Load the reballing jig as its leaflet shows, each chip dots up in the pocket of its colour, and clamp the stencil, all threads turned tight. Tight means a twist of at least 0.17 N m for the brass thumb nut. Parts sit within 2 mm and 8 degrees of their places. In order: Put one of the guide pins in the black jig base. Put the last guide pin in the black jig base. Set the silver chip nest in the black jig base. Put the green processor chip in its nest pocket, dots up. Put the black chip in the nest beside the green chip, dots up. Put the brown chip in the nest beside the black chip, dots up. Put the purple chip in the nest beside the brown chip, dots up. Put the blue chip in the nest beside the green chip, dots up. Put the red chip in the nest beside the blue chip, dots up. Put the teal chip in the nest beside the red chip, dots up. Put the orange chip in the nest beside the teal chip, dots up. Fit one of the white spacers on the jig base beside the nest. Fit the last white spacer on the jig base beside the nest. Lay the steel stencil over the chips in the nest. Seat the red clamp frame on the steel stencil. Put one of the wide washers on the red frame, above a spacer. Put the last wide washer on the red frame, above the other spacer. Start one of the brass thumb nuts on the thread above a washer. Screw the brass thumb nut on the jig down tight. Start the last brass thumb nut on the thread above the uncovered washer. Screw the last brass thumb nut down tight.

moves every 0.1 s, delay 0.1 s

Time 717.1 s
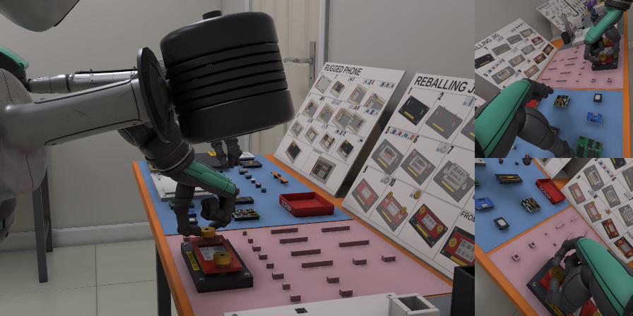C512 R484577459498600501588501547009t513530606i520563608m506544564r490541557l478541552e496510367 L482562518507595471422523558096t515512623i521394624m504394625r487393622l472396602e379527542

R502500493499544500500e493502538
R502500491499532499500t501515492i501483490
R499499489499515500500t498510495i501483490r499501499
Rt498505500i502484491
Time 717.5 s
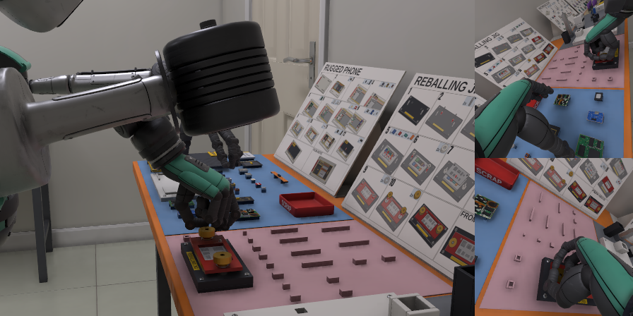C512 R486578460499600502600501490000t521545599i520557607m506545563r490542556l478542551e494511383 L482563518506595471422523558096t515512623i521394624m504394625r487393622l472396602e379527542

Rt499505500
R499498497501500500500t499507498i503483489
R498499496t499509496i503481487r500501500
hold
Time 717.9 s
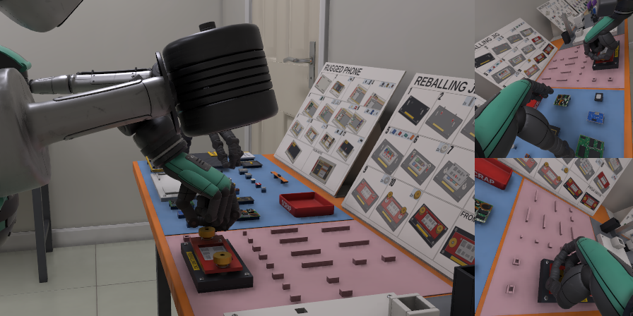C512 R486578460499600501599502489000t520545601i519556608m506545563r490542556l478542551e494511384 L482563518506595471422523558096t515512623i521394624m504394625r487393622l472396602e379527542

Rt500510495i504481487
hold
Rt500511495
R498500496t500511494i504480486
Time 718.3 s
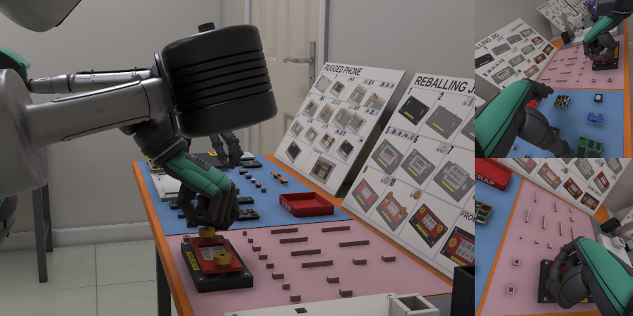C512 R486577460499600503599502489000t521545602i519555609m506545563r490543556l478542551e494511383 L482562518506595471422523558096t515512623i521394624m504394625r487393622l472396602e379527542

R499500497
R499500498
R499500498t500512493
R499500499
R500500500
R500500500
Rt500506497i503487490m500500502r500499501l500499501
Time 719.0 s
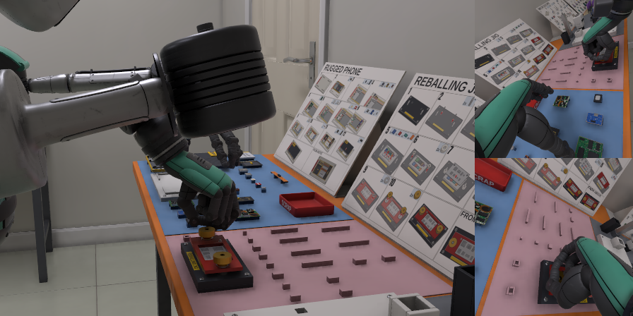C512 R486577461499600502599502489000t520544603i519554609m506545563r490543556l478542551e494512384 L482562517507596471422523558096t515512623i521394624m504394625r487393622l472396602e379527542

Rt498494502i500502497m500497504r500498505l501499503
Rt497483503i498514498m500499509r500499506l501497506
Rt497481503i498516499m500499506r500499505l501498505
Rt498483503m500500504r500500502l500499503
Rt499490502m500500504r500500502l500500502
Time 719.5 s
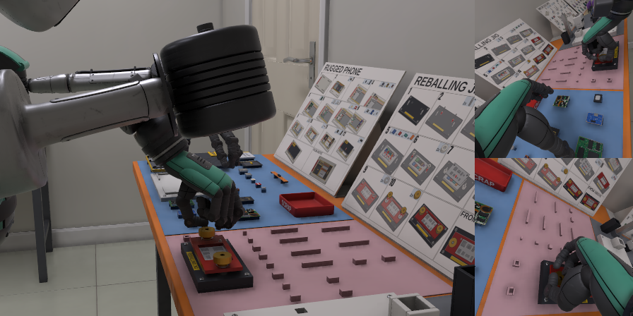C512 R486577461499600502599502489007t518532605i518564607m507543570r490542562l479539556e494512384 L482562517507596471422523558096t515512623i521394624m504394625r487393622l472396602e379527542

Rt500497500r500500502
Rl501500502
Rt500501500r500500502
Rl500500502
Rr500499501l500500501
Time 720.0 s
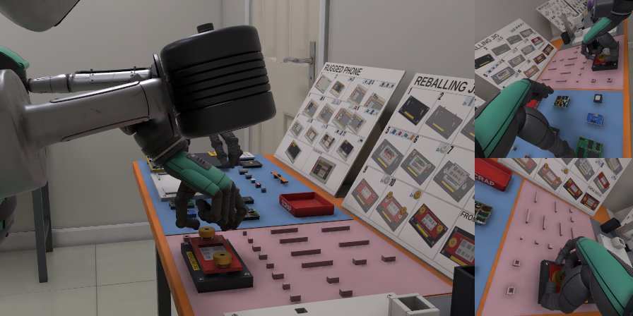C512 R486577461499600502599502489018t517524606i517570607m507543574r490541565l479539559e494512384 L482562517507596471422523558096t515512623i521394624m504394625r487393622l472396602e379527542

Rr500499501
hold
hold
hold
R500499501
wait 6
R498501493499500499500
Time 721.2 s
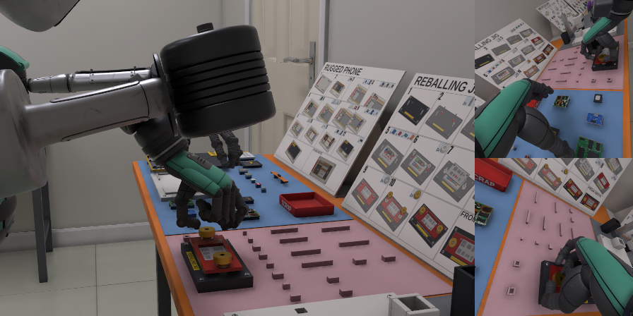C512 R486577461499600502599502489018t517524607i517570607m507543574r490540566l478539559e494512384 L482562517507596471422523558096t515512623i521394624m504394625r487393622l472396602e379527542

R496502487498496499500
R498501490499477499500
R500500496500456500500e506492459
R501500499500446500500e506496449
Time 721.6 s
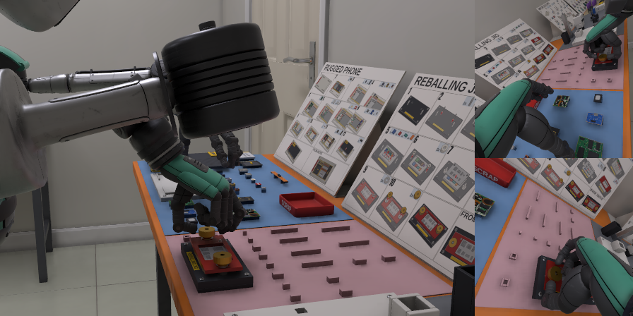C512 R486578458500600501600500503018t517524607i517570607m507543574r490540566l478539559e495511379 L482562517507595471422523558096t515512623i521394624m504394625r487393622l472396602e379527542

R501499500500444500500
R500500500500444501500e501506450
R501499501501447500500 L500499500
R501498501502466500500
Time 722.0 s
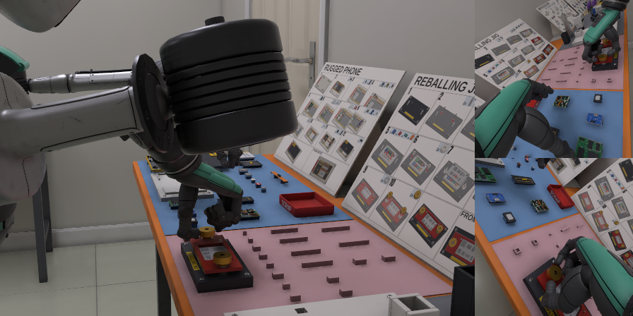C512 R486578457499600499567501574018t517524607i517570607m507543574r490540566l479539559e496511358 L482562517507595471422523558096t515512623i521394624m504394625r487393622l472396602e379527542

R501499500502487500500
hold
hold
Rt500502500i500498500
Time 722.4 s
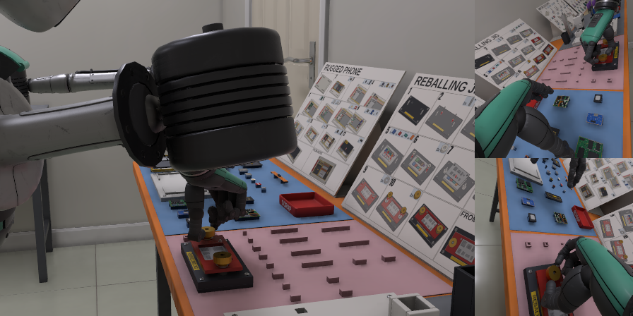C512 R486578458499600501541499591018t517524607i517570607m507543574r490540566l478539559e496512352 L482562517507596471422523558096t515512623i521394624m504394625r487393622l472396602e379527542

R499499499t501505500i501495500
hold
Ri500495500
Ri500495500
R500500500499503500500t499497500i500499500
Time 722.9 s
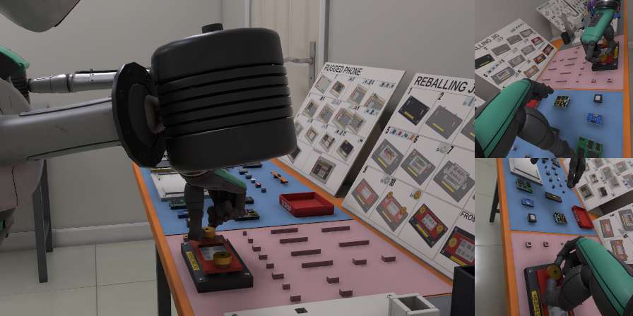C512 R486577457499600501542499591011t518528607i518565608m507543574r490540566l478539559e496512352 L482562517507596471422523558096t515512623i521394624m504394625r487393622l472396602e379527542

R499500500499517501500t500505497i501494497m500500498r500500499l500500499e501495510
R499500499500533500500t501513494i503488493m500500497r500500497l501500497
R499500499500541500500t502518492i504483490m500500497e501494531
R499500499500542500500m500500497r500500497
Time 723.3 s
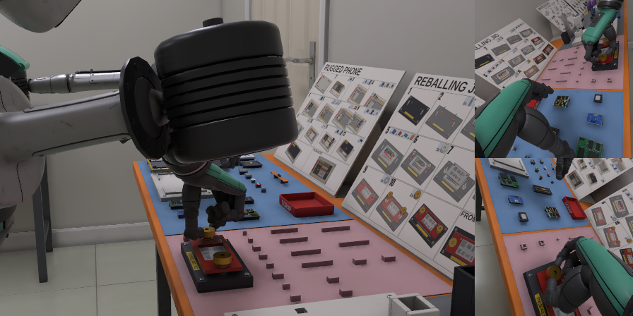C512 R486578457499600501563500578010t517528606i518564607m507543573r490540565l478539558e496511356 L482562517506596471422523558096t515512623i521394624m504394625r487393622l472396602e379527542

R499500500500543500500t504518492i501481490m500500497r500500497l501501497
R497500501499543500500t505518492m500500497e496498544
R498500501499543499500m500500497r500500497
R499501498498540499500t511518491m500500497r500501497l500500498
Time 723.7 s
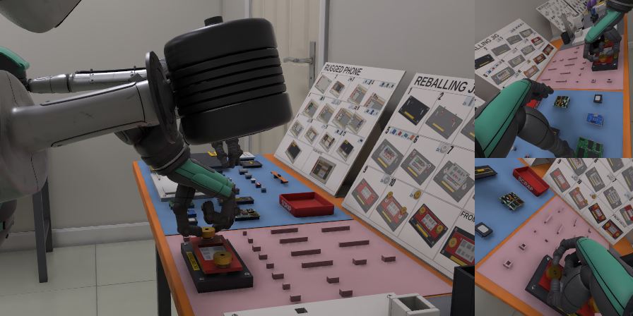C512 R485577458499600501598501519008t510530606i520564608m507543568r490540561l479540555e495510377 L482562518507596471422523558096t515512623i521394624m504394625r487393622l472396602e379527542

R499501499500525500500
Rt511518490m500500497r500501497l500500498
R499501501499502500500
R499501502
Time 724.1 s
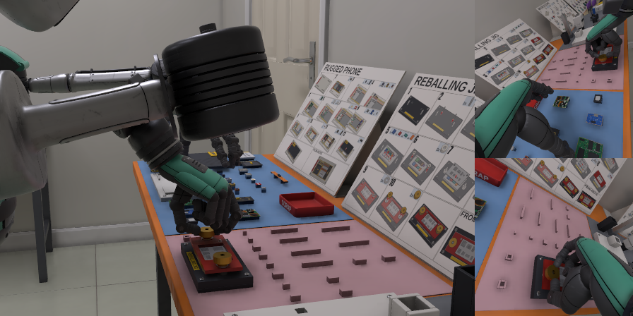C512 R485577456500600501599500489008t511530606i518563608m507543566r490541558l479540553e494512382 L482562517506596471422523558096t515512623i521394624m504394625r487393622l472396602e379527542

Rm500501498r500501499l500501499
R499501503500500501500t508514494i503486492m500501499
Rt503505498i501495498
Rt500499500i499500500m500499501r500499500l500499501
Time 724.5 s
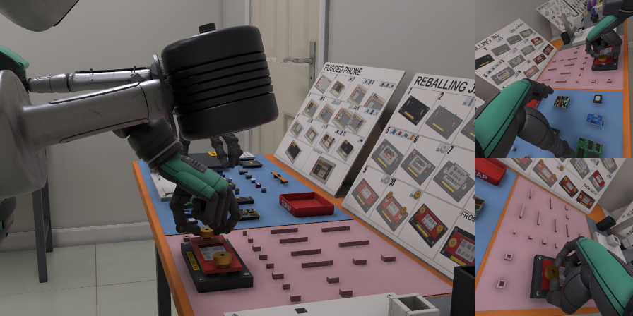C512 R485577456500600501599500488009t512530607i519563608m507544563r490542556l478541551e494512382 L482562517507596471422523558096t515512623i521394624m504394625r487393622l472396602e379527542

Rt499498500i499501500
Rt500497501i499502500
Rt500497501i500502500
Rt501495500i500505499m500500502r500500502l501500501
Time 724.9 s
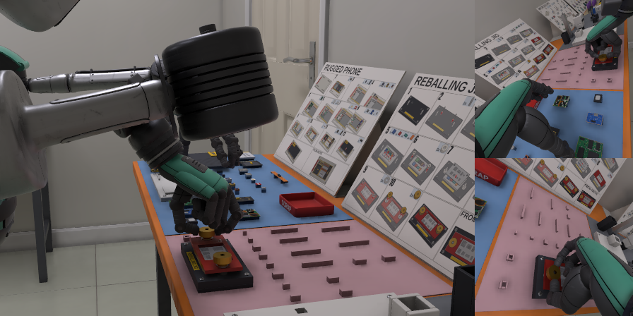C512 R485577457500600501599500488011t511528607i518565609m507543564r490541557l478540552e494512382 L482562517507596471422523558096t515512623i521394624m504394625r487393622l472396602e379527542

Rt503497499i500505499m500500506r500500504l500500503
Rt504498499m500500506r500499503
Rt504500500i500501500m500500506r500499506
R500499500500497500500i500499500m500500505l500500503
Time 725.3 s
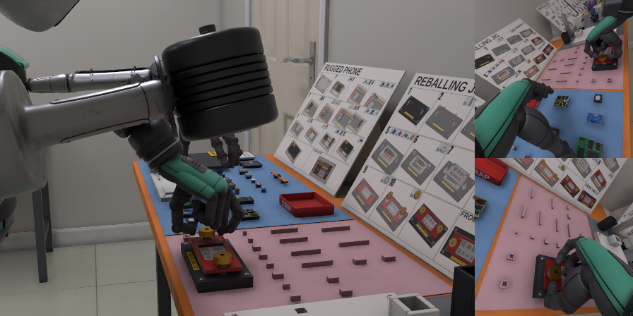C512 R485578457500600501599500489018t515524606i517571608m507543570r490540560l478540555e494512383 L482562517507596471422523558096t515512623i521394624m504394625r487393622l472396602e379527542

R501499500500483500500e502493486
R501500499500467500500t501500500r500500502l500500503
R501500499500459500500
R500499500501458500500r500500501l501499502e504498460
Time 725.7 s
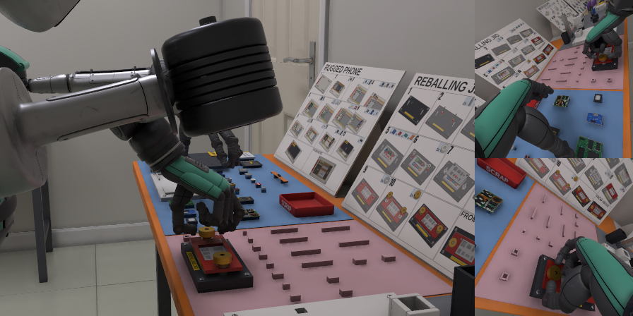C512 R485578457499600500599501513017t516524607i517570608m507543574r490540565l478540557e495510377 L482562517507595471422523558096t515512623i521394624m504394625r487393622l472396602e379527542

R500499500501458500500
R500499500501457500500m500501501
R501500500500457501500e499504464
R501499500501460501500
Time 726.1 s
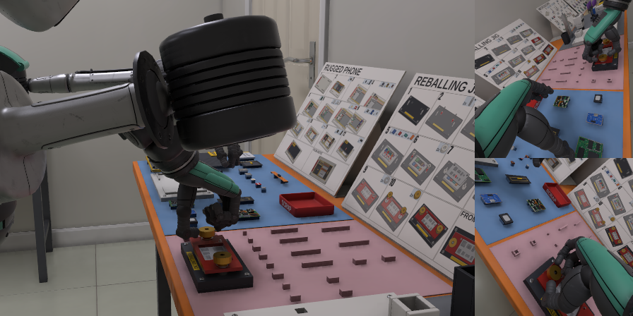C512 R485578457499600500572500569017t517524607i517570608m507543574r490540566l479539559e496511360 L482562517507595471422523558096t515512623i521394624m504394625r487393622l472396602e379527542

R501498500502475500500
R500500500501491500500
hold
hold
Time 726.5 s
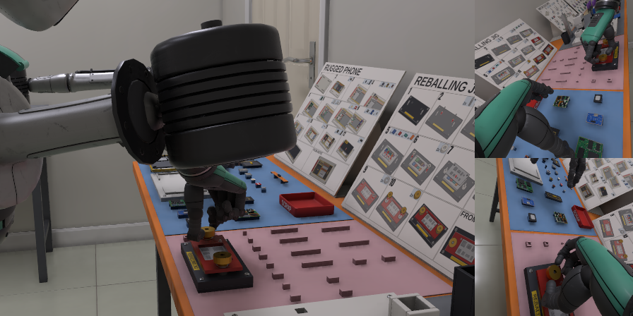C512 R486577457499600501541500591017t517524607i517570608m507544575r491540566l479539559e495512352 L482562517507596471422523558096t515512623i521394624m504394625r487393622l472396602e379527542

R500499500t500503500i500497500
Rt500505500i500495500
hold
Ri500495500
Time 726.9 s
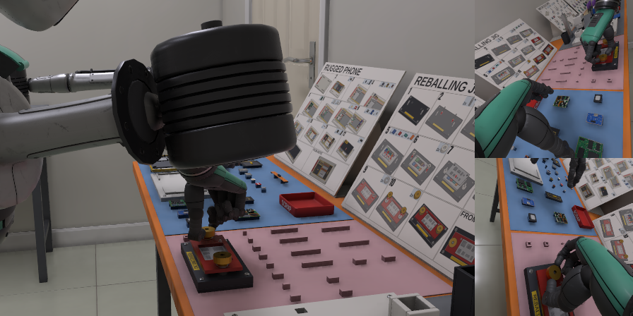C512 R486577457499600501542500591013t517527607i517566608m507544575r491540566l479539559e495512352 L482562517507596471422523558096t515512623i521394624m504394625r487393622l472396602e379527542

Rt500497499i501495500
Rt500501499i500497499m500500499
Rt501509496i502491495m500500497r500501498l500501498
Rt502517493i503485491r500500497l501500497
Rt502517492i503484490m500500497
Rt502519491i504481489m500500497r500500497l501500497
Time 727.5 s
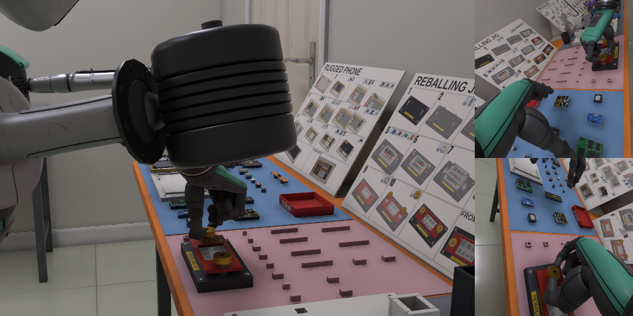C512 R486577457499600501542500591010t517529606i518564608m507544572r491540563l479539557e495512352 L482562517507596471422523558096t515512623i521394624m504394625r487393622l472396602e379527542

Rm500500497r500500497
Rm500500497l500500498
R499500500500503500500m500500497r499500497l500500498
R499501499500523500500e502504514
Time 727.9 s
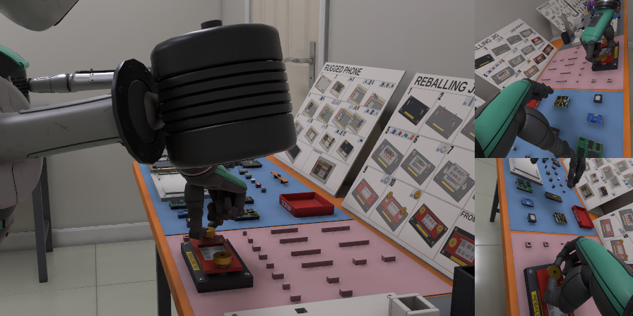C512 R486577457499600501542500591010t517529606i518564608m507544568r491540560l479539555e495512352 L482562517507596471422523558096t515512623i521394624m504394625r487393622l472396602e379527542

R499501499499544500500m500500497r500501497l500501498
R500501498500555500500e502499543
R499501499500558500500t507518491m500500497r500501498l500501498
R498501500500558499500e495500557
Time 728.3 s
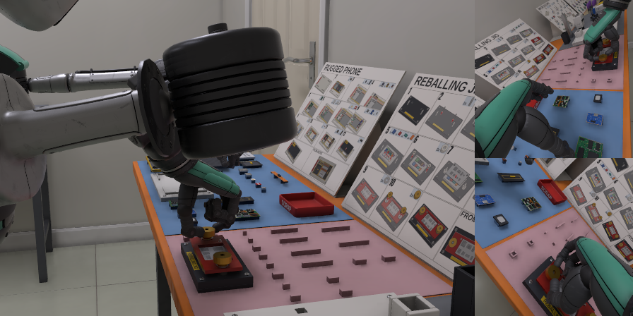C512 R486577457498600501592501539009t511530606i518563608m507544565r491541557l479540552e496512368 L482562517506596471422523558096t515512623i521394624m504394625r487393622l472396602e379527542

R497500501499554499500
R497500503499534499500t510518491i503483490m500501499r499502499l500501499
hold
R497500504500502500500
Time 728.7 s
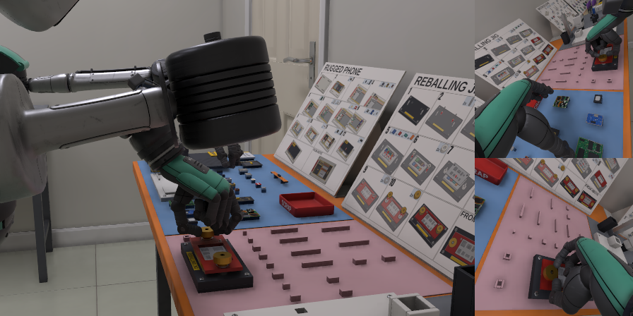C512 R486577455500600501599500489007t510532606i520562608m507545563r490542556l478541551e495514380 L482562517506596471422523558096t515512623i521394624m504394625r487393622l472396602e379527542

Rt508516491r500501500
Rt506513494i498485491
Rt502504498i499494497
Rt501499500i501500500r500499500
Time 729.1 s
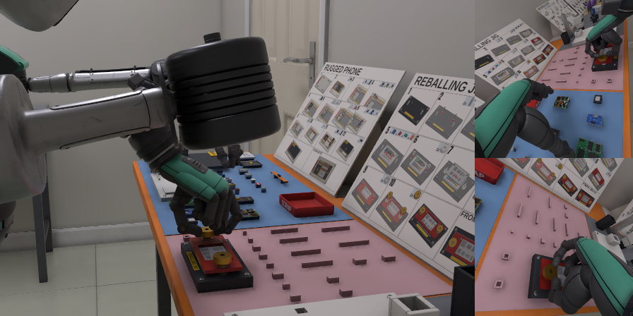C512 R486577456500600501599500488006t509533606i519562608m507545563r490543556l478542551e495514381 L482562517507596471422523558096t515512623i521394624m504394625r487393622l472396602e379527542

Rt502497501i504501501
Rt502496502i501501500
Rt502496501i501501499
Rt502494501i500505499m500499502r500500501l500499501
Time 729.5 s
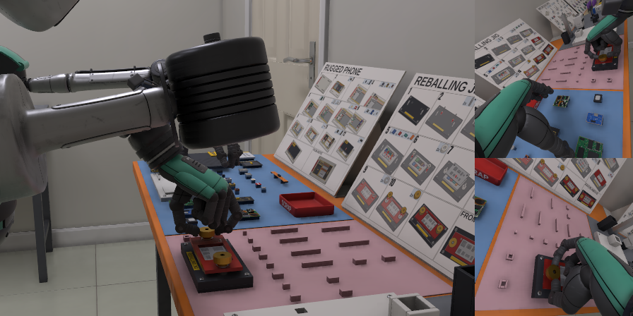C512 R485577457500600501599501489010t510530607i522565609m507545563r490542556l478542551e495514382 L482562518507596471422523558096t515512623i521394624m504394625r487393622l472396602e379527542

R500500500t504493501i498506499m500499505r500498503l500499503
Rt505497499i497505499m500498507r500499506l501498506
Ri496502500m500499507r500499504
R500497500t503501499i498500500m500500506r500500503l500499503
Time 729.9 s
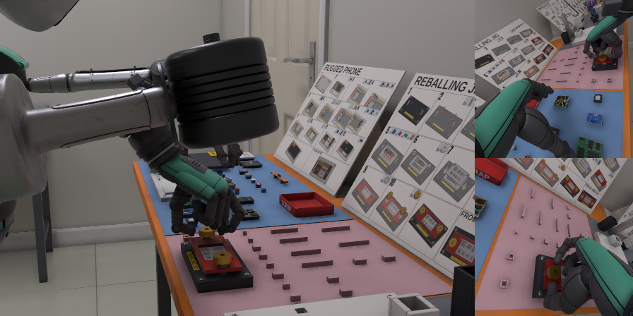C512 R485578457500600501599501489018t515524607i520571608m507543569r490540560l478540555e495514382 L482562517507596471422523558096t515512623i521394624m504394625r487393622l472396602e379527542

R500486500i498499500r500500502l500500502
R501473497r500500502e496477495
R502466484500499500500m499500501r500500502l501500502e496467481
R504465469r500500502e497464464
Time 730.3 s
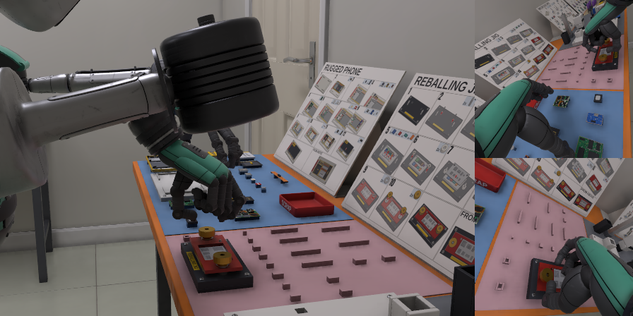C512 R486568454500600501599500489017t517524607i517570608m507543573r490540563l478539558e494506378 L482562517507595471422523558096t515512623i521394624m504394625r487393622l472396602e379527542

R506472456500498500500r500500502l500500502e496471451
R508479449r500500502e496482443
R508484445499498501500l500500501e495494437
R508486445e491501437
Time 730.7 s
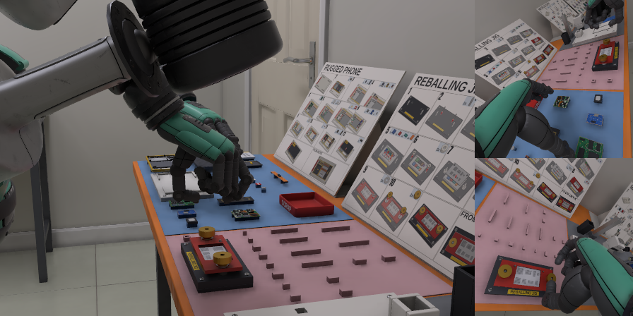C512 R488559437500600501600500491017t517524607i517570608m506543574r490540566l478539560e492498362 L482562517507595471422523558096t515512623i521394624m504394625r487393622l472396602e379527542

R508487447499499500500e487505436
R508488450500499500500e481507438
R506490458500499500500
R504492469499499500500
